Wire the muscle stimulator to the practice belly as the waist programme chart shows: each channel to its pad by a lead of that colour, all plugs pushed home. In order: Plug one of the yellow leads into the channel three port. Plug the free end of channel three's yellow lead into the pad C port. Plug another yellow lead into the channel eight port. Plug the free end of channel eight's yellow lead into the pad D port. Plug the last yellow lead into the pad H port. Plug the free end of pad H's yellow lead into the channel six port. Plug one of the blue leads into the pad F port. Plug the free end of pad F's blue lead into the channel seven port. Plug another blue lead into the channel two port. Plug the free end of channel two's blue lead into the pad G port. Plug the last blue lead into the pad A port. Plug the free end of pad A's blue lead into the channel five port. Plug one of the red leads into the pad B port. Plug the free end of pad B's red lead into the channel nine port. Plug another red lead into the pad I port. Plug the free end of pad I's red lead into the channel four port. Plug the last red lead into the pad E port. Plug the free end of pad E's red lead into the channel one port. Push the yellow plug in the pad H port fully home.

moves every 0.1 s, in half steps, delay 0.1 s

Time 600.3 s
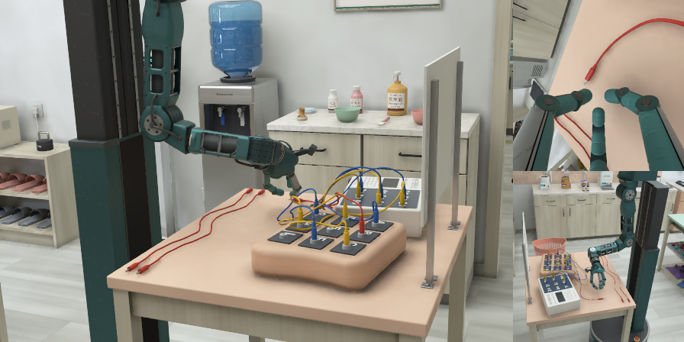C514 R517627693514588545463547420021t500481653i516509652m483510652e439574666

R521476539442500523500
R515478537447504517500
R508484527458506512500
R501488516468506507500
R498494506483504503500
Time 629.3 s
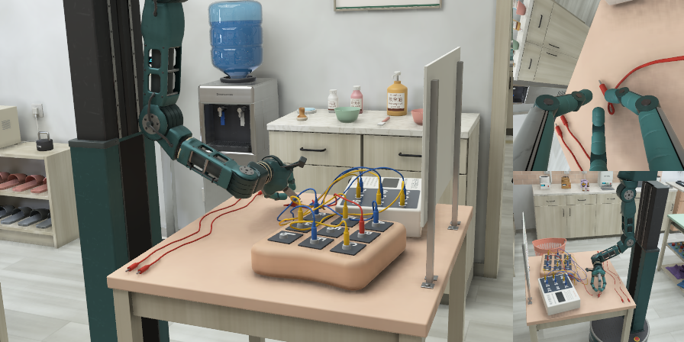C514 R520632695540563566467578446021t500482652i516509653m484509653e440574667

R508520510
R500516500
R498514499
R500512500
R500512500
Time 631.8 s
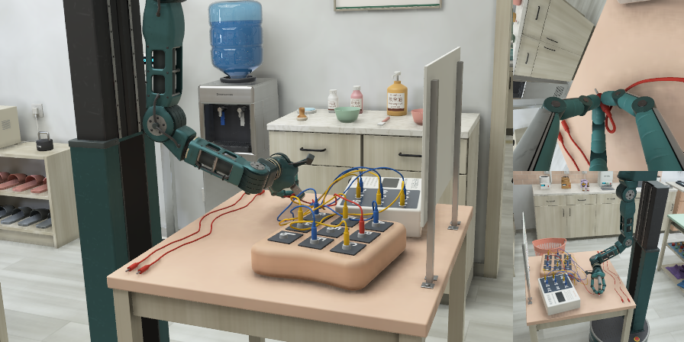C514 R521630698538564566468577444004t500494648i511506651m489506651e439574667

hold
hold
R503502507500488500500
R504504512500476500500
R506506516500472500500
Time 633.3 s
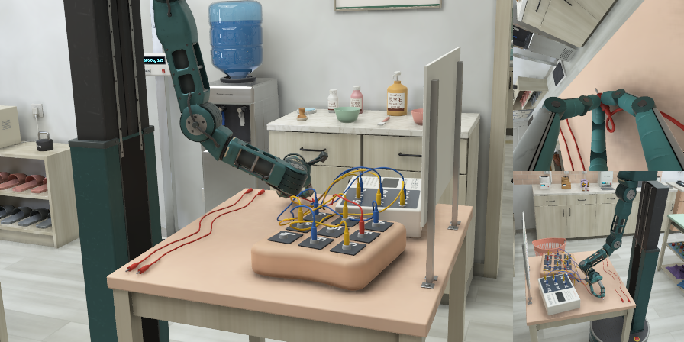C514 R522633705507564576494577436004t500494648i511507651m489506651e463573661

R500508500
R500518500
R500520500
R500514500i489494494m510494494
R500508500t500497501i493496496m507496496
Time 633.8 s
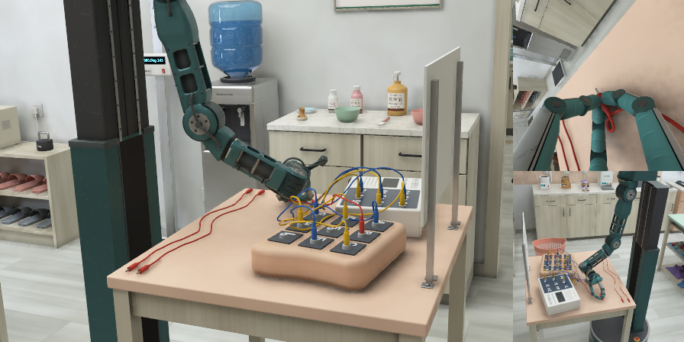C514 R522636705507564576494577436004t500494648i511507651m489506651e465573660

Rt500492503i500500499m500500499
Rt500488504i504502501m495503501
Ri505503501m494503501
Rt500494502m495503501
R500500500500504500500i504502501m495503501
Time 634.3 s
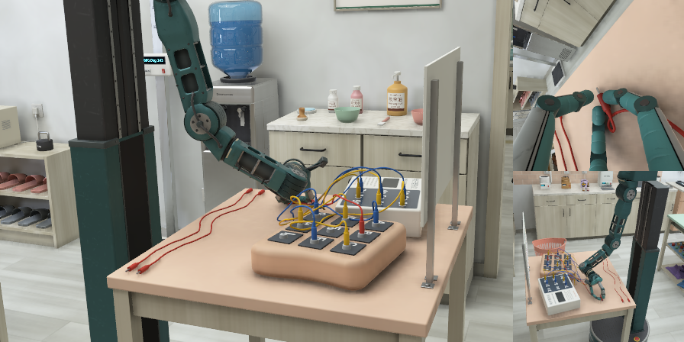C514 R522636705507564576494577436017t500482652i515508652m486508651e466573660

R498502499500518500500i504502501
R497502498499530502500m496502502
R496506499499524502500
R497510501i504502502m496502502
Rm496502502
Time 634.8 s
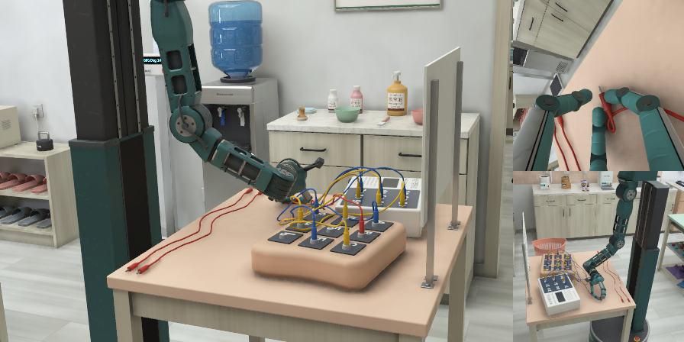C514 R522636705519564574485577438020t500481653i516509652m485509652e457574662

R500512500t500501500i501500502m499501502
Rt500504498i498499499m502499499
R499514502t500507497i494496497m506496497
Rt500510496i490494495m510494495
R499512502t500505498i495497498m505497498
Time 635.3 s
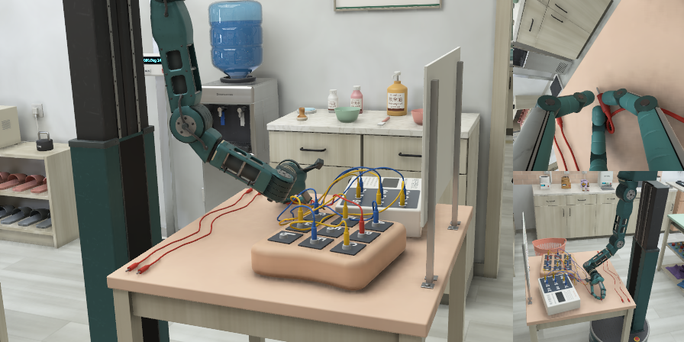C514 R522637705519564574484577438009t500488650i511507650m489507650e457574662

Rt500504498i494496497m507496497
R499512502t500500501i496498499m504498499
Rt500502499i494496497m507496497
R499514502i493496497
Rt500503499i492495497m508495497
R499512502
R499506502i492496496
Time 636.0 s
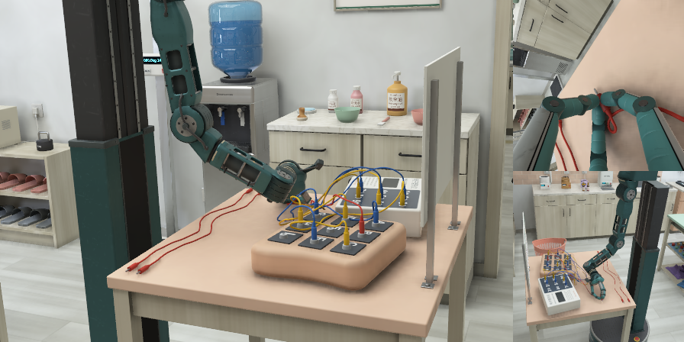C514 R522637705519564574485577438004t500493648i511506650m489506650e457574662

R499496502
R499486502m508495496
R501476503
R499470502
R498468499m508495495
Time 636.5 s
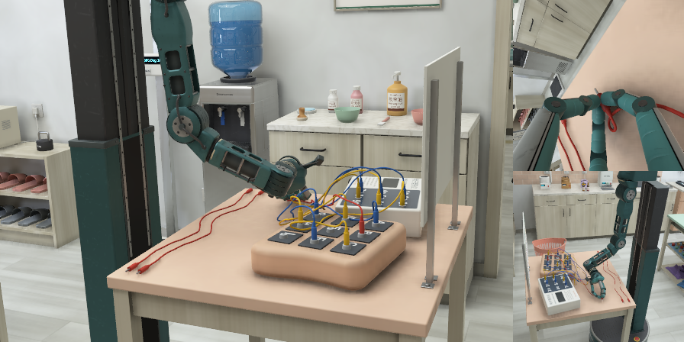C514 R522633705519565574484576437004t500494648i511506650m489506651e453574663

R500478500
R500492500
hold
hold
R500514500
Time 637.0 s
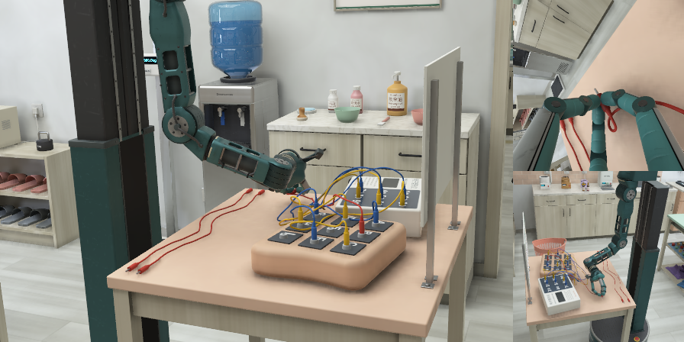C514 R522630705519565574484576437004t500494648i511506650m489506650e452574663

R500526500501500498500
R500528500
R501524498
R501516498
R500510500
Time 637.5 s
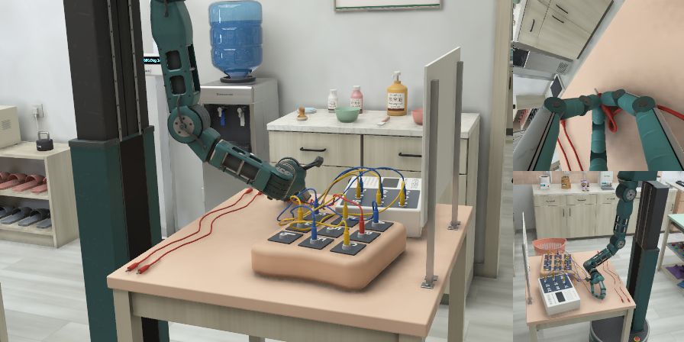C514 R522636705519564574484577438004t500494648i511506650m489506650e456574662

Rt500496501i496497497m504497497
Rt500490503i502501500m498501500
Rt500487504i506504502m493504502
Rt500489503i507504502m493504502
Ri506504502m493504502
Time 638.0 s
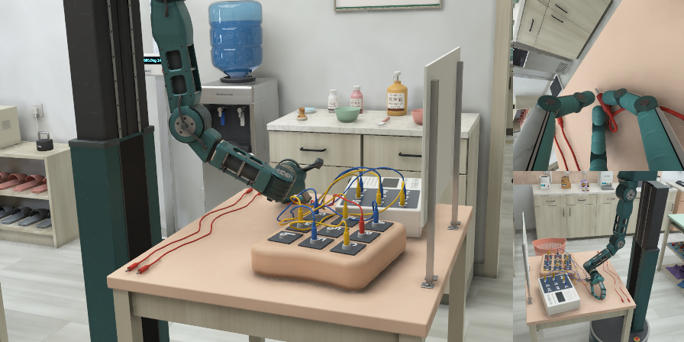C514 R522636705519564574484577438018t500482652i515509651m485508651e456574662

hold
R500498500i504502502m495503502
R500496500i504502502
hold
Ri501500500
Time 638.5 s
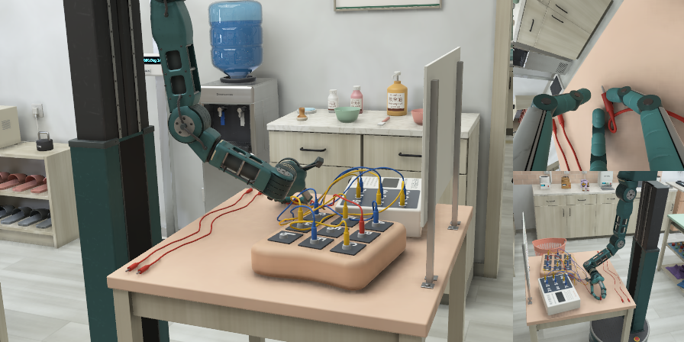C514 R522636705519564574484577438027t500479652i519511653m481511653e456574662

Ri499500499
hold
hold
hold
R498500499500516500500t500501500i499499500m501500500
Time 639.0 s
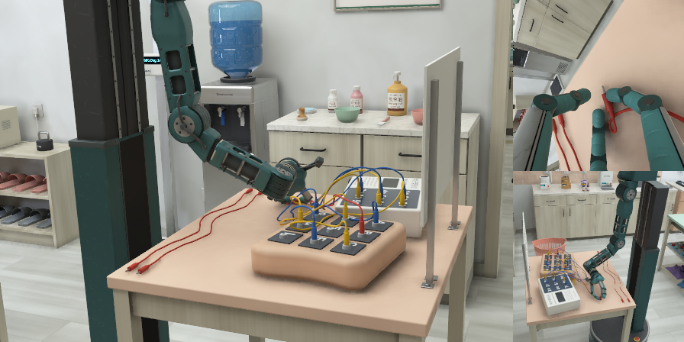C514 R522636705519564574484577438026t500479652i518511652m481511653e456574662

R497500498500532500500t500503499i496498498m505497498
R495500497500538500500t500507497i492495496m509495495
R497500498500538500500t500509496i489493494m512493494
R498500499501538498500t500498501i502501501m498501501
R499500497501536498500i505503503
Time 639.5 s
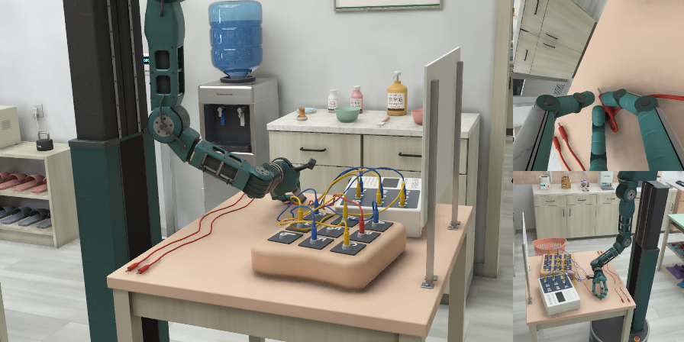C514 R522636704541564565466577446008t500486649i510506648m490506649e440574665

R499500497500524500500i508505505m492504504
Ri504502502
Ri501501501m499501501
hold
hold
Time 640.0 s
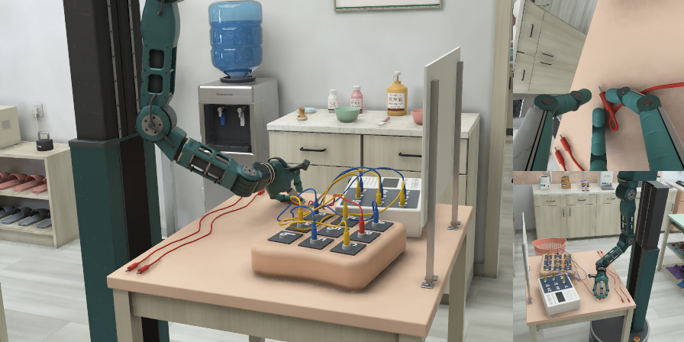C514 R522636704548564560460577450023t500480652i517510653m483510653e435573665

hold
R498504496t500501500i499499500m501499500
R496508495
R498510496
R498512499
